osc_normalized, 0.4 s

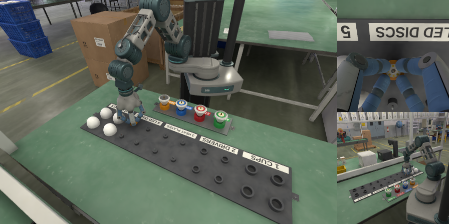R 342 -415 28, 0 0 -100, 97 23 0, 20, tips 0 -18 156, 19 0 156, 0 21 156, -19 0 156. Base. Camera 926 -264 575, -75 3 -66, 7 100 -3

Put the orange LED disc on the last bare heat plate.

[-0.005, 0.003, 0.105, 0.000, 0.000, 0.000, 0.93, 0.000, 0.000, -0.006, 0.000, 0.000, 0.000, 0.000, 0.000, 0.000, 0.000, 0.000, 0.000, 0.000, 0.000, 0.000]
